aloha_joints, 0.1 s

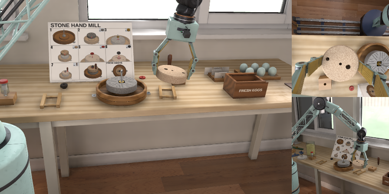R joints 62 40 91 6 54 -58, 430 -699 111, 3 12 -99, 13 98 13, 139. Torso joints 7. Base. Camera -761 -343 586, 88 -18 -43, -18 -98 4
[1.087, 0.700, 1.590, 0.106, 0.947, -1.015, 0.79, 0.007, 0.000, 0.000, 0.000]

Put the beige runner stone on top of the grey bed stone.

[1.039, 0.623, 1.693, 0.091, 0.907, -1.048, 0.74, 0.007, 0.000, 0.000, 0.000]
